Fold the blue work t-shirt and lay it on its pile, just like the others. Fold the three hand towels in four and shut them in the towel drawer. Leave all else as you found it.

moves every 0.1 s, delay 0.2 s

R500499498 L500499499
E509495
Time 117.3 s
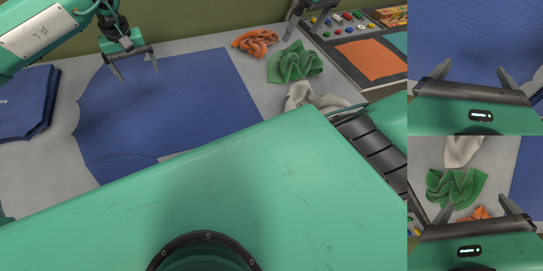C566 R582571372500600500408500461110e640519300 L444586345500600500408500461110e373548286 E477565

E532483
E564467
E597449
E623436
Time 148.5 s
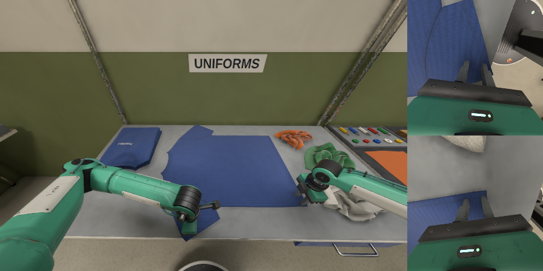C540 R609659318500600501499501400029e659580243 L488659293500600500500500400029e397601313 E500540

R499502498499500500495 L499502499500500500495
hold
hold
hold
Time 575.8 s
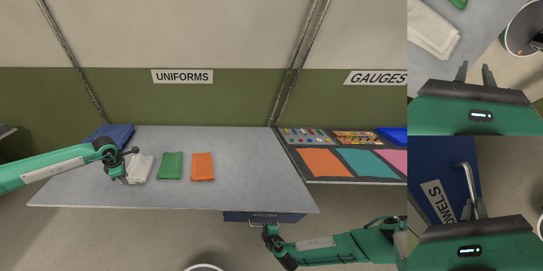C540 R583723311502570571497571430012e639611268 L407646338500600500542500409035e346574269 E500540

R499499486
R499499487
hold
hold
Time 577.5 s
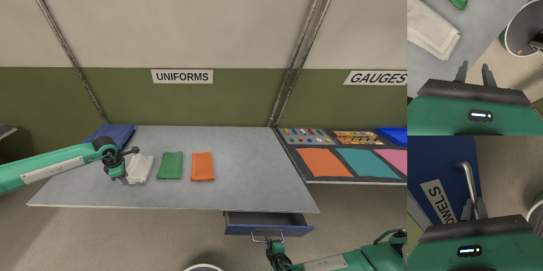C540 R583723293502570572497572430012e641614260 L407646338500600500542500409035e346574269 E500540

R498498475
R498498475
R498498475
R498498474
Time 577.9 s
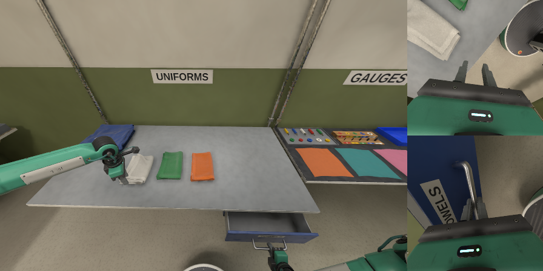C540 R583723286502570572497572430012e641615257 L407646338500600500542500409035e345574269 E500540

R498498475
R498498475
R498498475
R498498475
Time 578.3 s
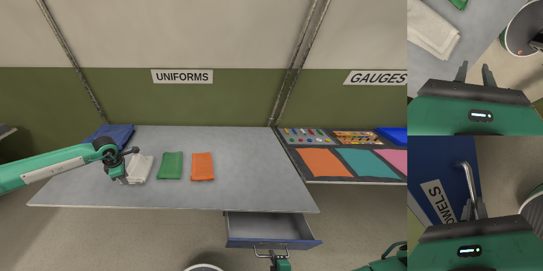C540 R582723279502570572497572430012e641616254 L407646338500600500542500409035e346574269 E500540

R498498474
R498498474
R498498474
R498498475
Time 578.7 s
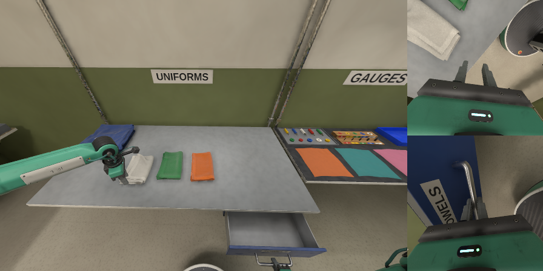C540 R582723272502570572497572430012e641617251 L407646338500600500542500409035e346574269 E500540

R498498475
R498498475
R498497474
R498497474
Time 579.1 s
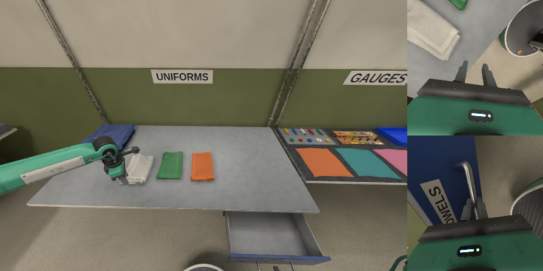C540 R582723265502570572497572430012e641619248 L407646338500600500542500409035e346574269 E500540

R498497476
R498497481
hold
hold
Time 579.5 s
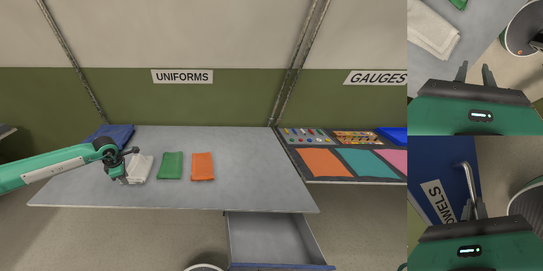C540 R582723258502570571497571430012e641620245 L407646338500600500542500409035e345574269 E500540

hold
R498497491
R498497489
R498497487
R498497486
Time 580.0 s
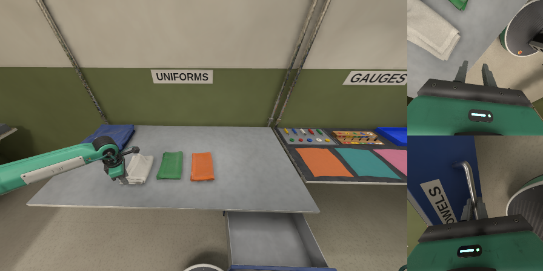C540 R582723257502570571497571430012e641620245 L407646338500600500542500409035e346574269 E500540

R498497485
R498497486
R498497486
R498497486
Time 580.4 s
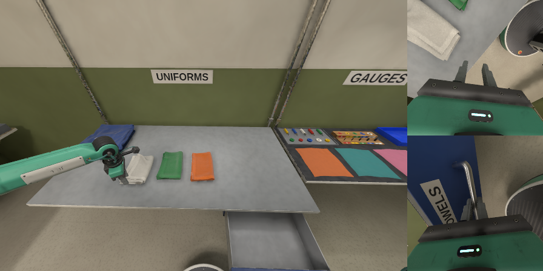C540 R582723254502570571497571430012e640621244 L407646338500600500542500409035e346574269 E500540

R498497486
R498497486
R498497486
R498497486
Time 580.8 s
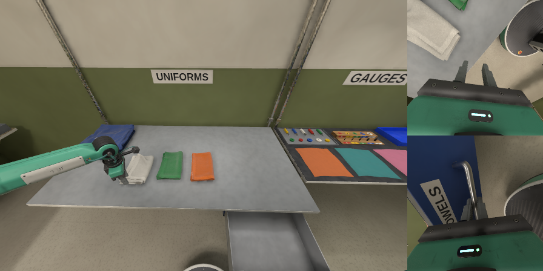C540 R582723252502570571497571430012e640621243 L407646338500600500542500409035e346574269 E500540

R498497486
R498497486
R498497486
R498497486
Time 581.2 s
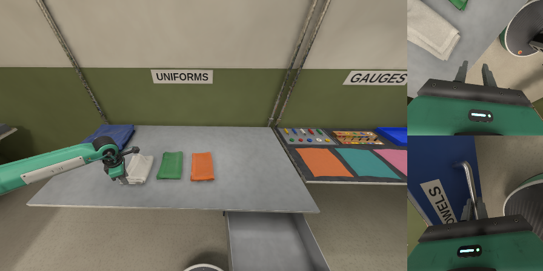C540 R582723249502570571497571430012e640622241 L407646338500600500542500409035e346574269 E500540

R498497486
R498497486
R498497486
R498497486
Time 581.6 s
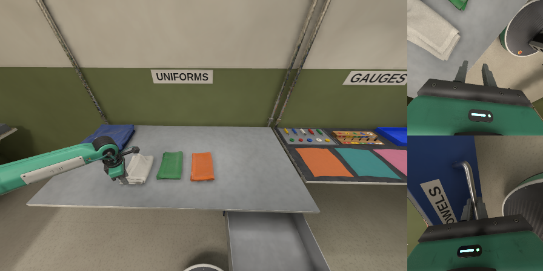C540 R582723247502570571497571430012e640622240 L407646338500600500542500409035e346574269 E500540

R498497486
R498497486
R498497486
R498497486499499500500
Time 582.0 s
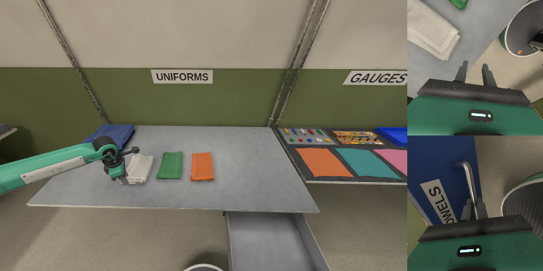C540 R581723245502570571497571430012e639623239 L407646338500600500542500409035e346574269 E500540

R498497486
R498497486
R498497486
R498497486
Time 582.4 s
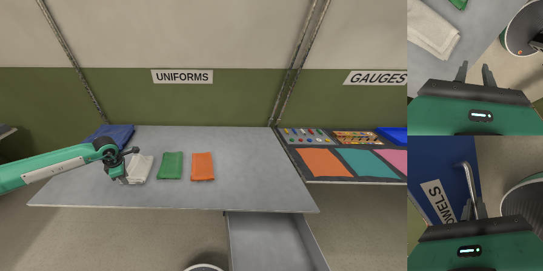C540 R581723242502570571497571430012e639623238 L407646338500600500542500409035e346574269 E500540

R498497486
R498497486
R498497486
R498496486
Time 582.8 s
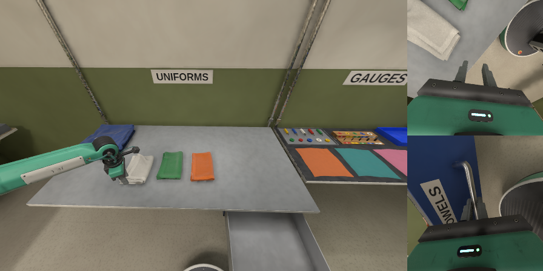C540 R581723239502570571497571430012e639624237 L407646338500600500542500409035e346574269 E500540

R498496486
R498496487
R498496486
R498496486
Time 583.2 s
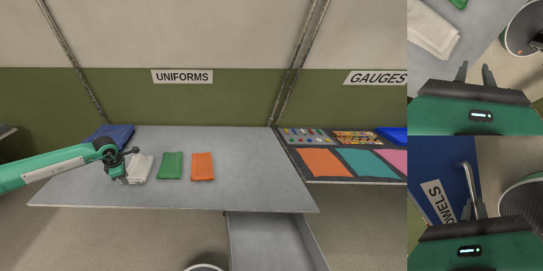C540 R581723237502570571497571430012e638625236 L407646338500600500542500409035e345574269 E500540

R498496486
R498496486
R498497486500499500500
R498497486
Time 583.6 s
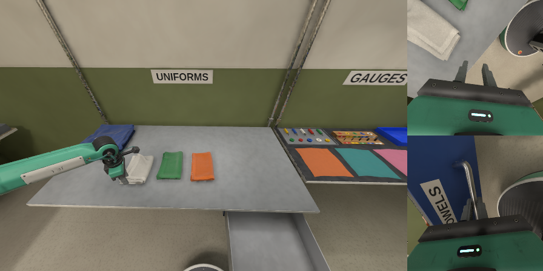C540 R581723235502570571497571430012e638625235 L407646338500600500542500409035e346574270 E500540

R498497486
R498497486
R498497486
R498497486
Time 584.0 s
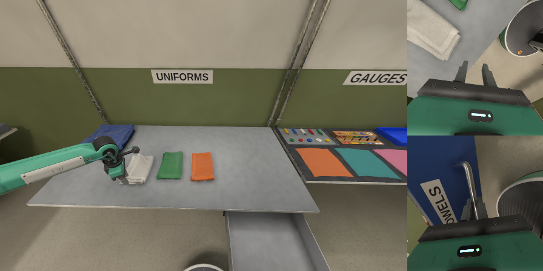C540 R581723232502570572497572430012e638626233 L407646338500600500542500409035e346574270 E500540

R498497486
R498496486
R498496486
R498496486
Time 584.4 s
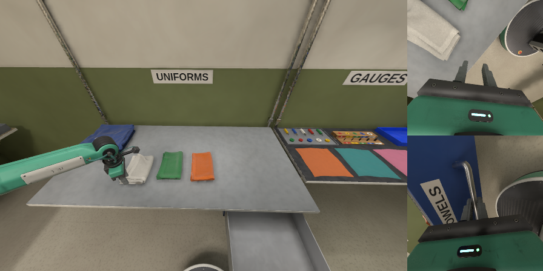C540 R581723230502570572497572431012e637626232 L407646338500600500542500409035e346574270 E500540

R498497486
R498496486
R498496486
R498496486
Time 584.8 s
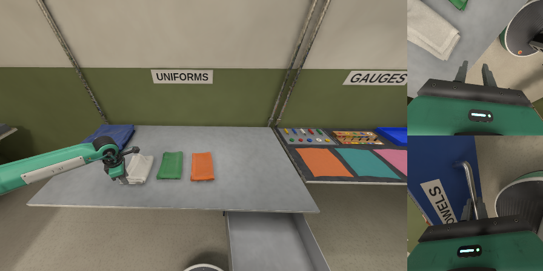C540 R581723227502569572497572431012e637627231 L407646338500600500542500409035e346574270 E500540

R498496486
R498496486
R498496486
R498496486
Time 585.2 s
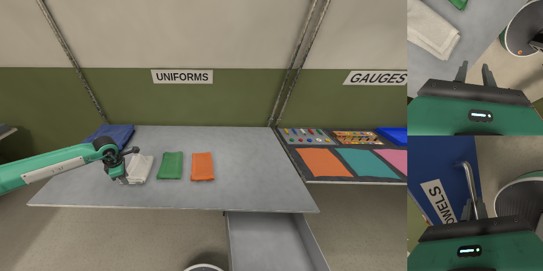C540 R581723225502570572497572431012e636628230 L407646338500600500542500409035e346574270 E500540

R498496487
hold
hold
hold
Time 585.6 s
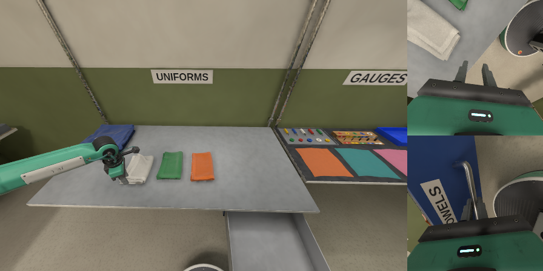C540 R581723223502570572497572431012e636628229 L407646338500600500542500409035e346574270 E500540

R498496492499499500510
R498496493498499500520
R498496494
R500500500499499499500
hold
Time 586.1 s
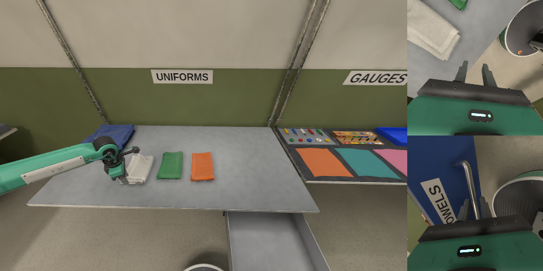C540 R581722222502571571497571429032e637628229 L407646338500600500542500409035e346574270 E500540

hold
hold
hold
R501486485500500500504 L502499499
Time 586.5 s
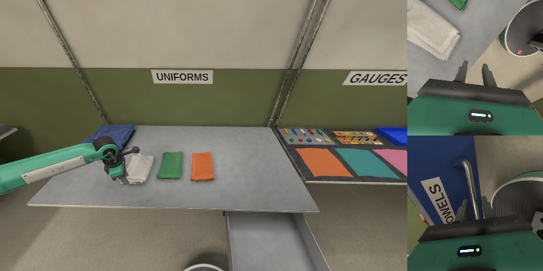C540 R581722222502571570498570429032e637627229 L407647338500600500542500409035e346574270 E500540

R502471474499500500506 L505499499500500499503
R505462478494501501500 L509499498500502499500
R507459492489501501500 L512501497500504500500
R510457498485500501500e534449502 L516503497500504500500
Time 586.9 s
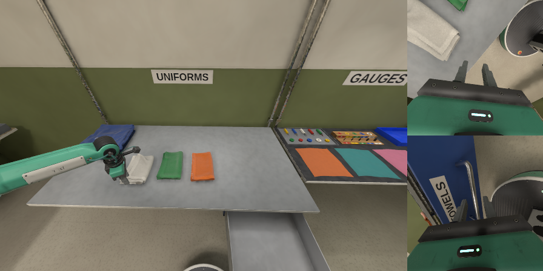C540 R581714215502573569498569427038e641622227 L408647338501600500541500409038e346574271 E500540

R512458500484500502503e533442499 L519505497500504500504
R511467502486500501500e525449502 L520505496501505500500
R508478507489499501500 L520505495502505500503
R506486519492499500500 L521505495502505500500
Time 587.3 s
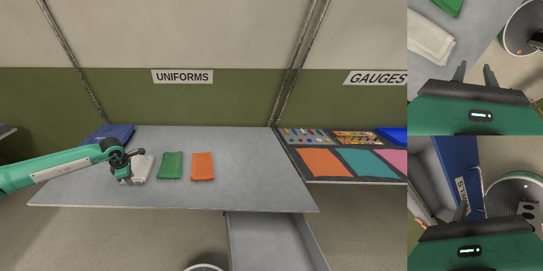C540 R585696214501586551496551414041e654600227 L415648337500600500535500406042e349576275 E500540

R505490532493499500503 L521505495502505500500
R504492543494499500500 L522505494503505500500e508503512
R503493550494499500500 L522506494504505500505
R502493552494499499500 L523505494504505500500
